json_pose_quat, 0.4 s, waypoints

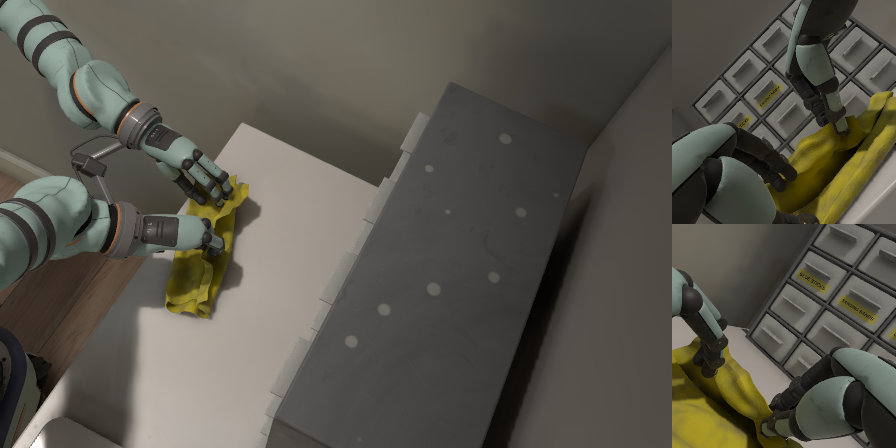R 580 142 41, 38 24 -89, 92 0 39, 0, tips 13 33 106, 18 42 105, 6 41 107. L 567 219 28, 64 -30 -70, -65 28 -71, 31, tips 13 -15 104, 18 -59 105, 3 -59 106. Camera 668 -277 874, 7 50 -86, 98 11 14
{"right": {"position": [0.580, 0.142, 0.041], "rotation": [0.056, 0.670, 0.706, 0.223], "gripper": 0.000, "thumb": [0.013, 0.033, 0.106], "index": [0.018, 0.042, 0.105], "middle": [0.006, 0.041, 0.107]}, "left": {"position": [0.567, 0.219, 0.028], "rotation": [0.201, -0.504, 0.773, -0.328], "gripper": 0.031, "thumb": [0.013, -0.015, 0.104], "index": [0.018, -0.059, 0.105], "middle": [0.003, -0.059, 0.106]}}

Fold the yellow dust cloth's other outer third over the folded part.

{"right": {"thumb": [0.015, 0.055, 0.098], "index": [0.016, 0.029, 0.100], "middle": [0.005, 0.033, 0.102]}, "left": {"position": [0.563, 0.226, 0.050], "rotation": [0.191, -0.508, 0.779, -0.314], "gripper": 0.026, "thumb": [0.013, -0.021, 0.104], "index": [0.018, -0.053, 0.104], "middle": [0.003, -0.056, 0.105]}}
